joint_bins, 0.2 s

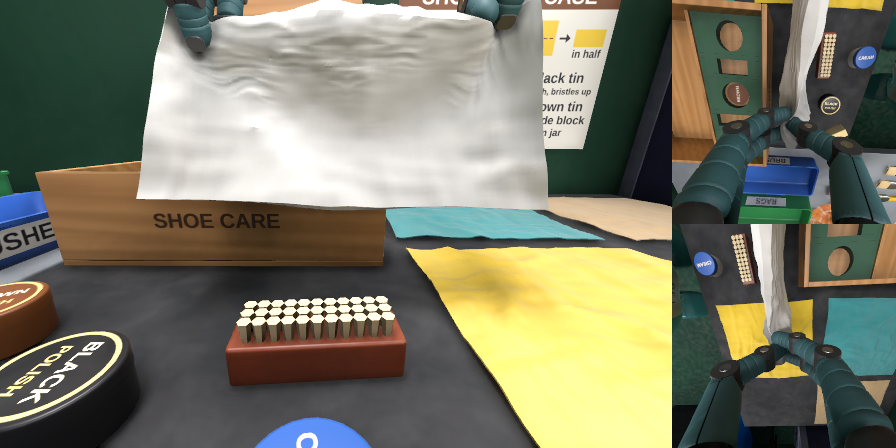R joints 150 68 -86 120 123 -89 82, 386 -103 198, -1 0 -100, 100 0 -1, 0, tips 0 -5 141, 12 -5 144, -12 6 144. L joints 134 63 -67 120 -64 97 -89, 390 88 187, 0 0 -100, -100 -1 0, 0, tips 0 10 143, 12 0 145, -12 -2 142. Torso joints 323. Base. Head 0 17. Camera 181 1 120, 96 0 -29, 0 -100 0

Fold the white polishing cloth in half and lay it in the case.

128 127 128 127 128 128 128 0 128 128 128 128 128 128 128 128 128 128 128 128 128 128 128 128 0 128 128 128 128 128 128 128 128 128 128 129 140 128 128 128
